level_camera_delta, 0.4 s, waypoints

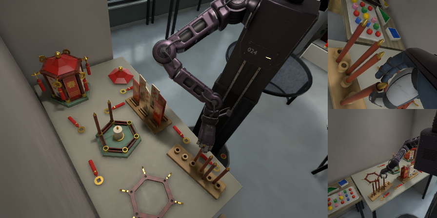R 262 713 376, 0 100 0, -10 0 -100, 23, tips 13 22 105, 20 57 106, 6 57 105, -8 33 55, -18 33 50. Base. Camera 910, 10 78 61, 99 -12 0

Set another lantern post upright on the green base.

R500505500500501500477t500509500i501488500m499491500l500501498 B500500500
